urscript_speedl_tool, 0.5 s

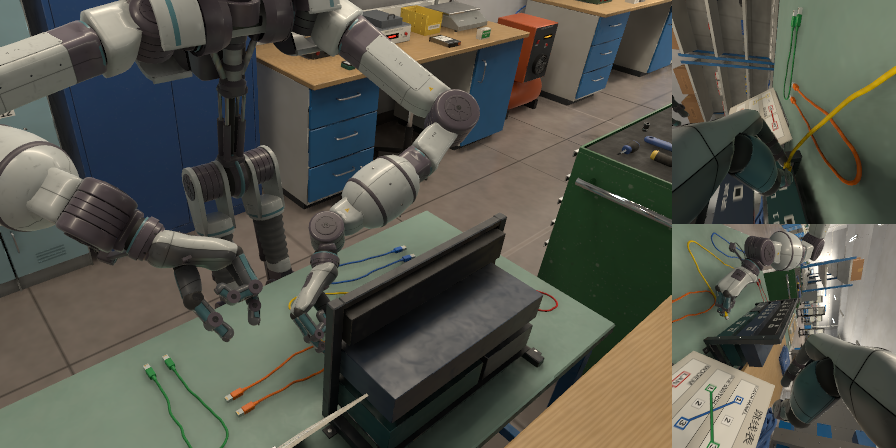R -122 585 587, 50 65 -57, 78 -5 63, 13, tips 22 35 153, 23 81 155, 9 54 93. L 27 869 808, 51 61 -60, 74 4 67, 0, tips 20 -45 153, 24 -74 155, 9 -56 79. Base. Camera 1710, 2 57 82, 100 -4 0

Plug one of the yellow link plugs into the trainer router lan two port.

speedl(in_tool([0.000, 0.000, 0.000, 0.00, 0.00, 0.00]), a=5) # right
rq_move(229) # right
set_thumb([0.000, 0.000, 0.000]) # right
set_index([0.000, 0.000, 0.000]) # right
set_middle([0.000, 0.000, 0.000]) # right
speedl(in_tool([-0.020, -0.014, 0.046, 0.05, 0.01, 0.03]), a=5) # left
rq_move(254) # left
set_thumb([0.001, 0.012, 0.004]) # left
set_index([-0.002, -0.012, 0.004]) # left
set_middle([0.000, 0.000, 0.000]) # left
set_base([0.000, 0.000, 0.000])
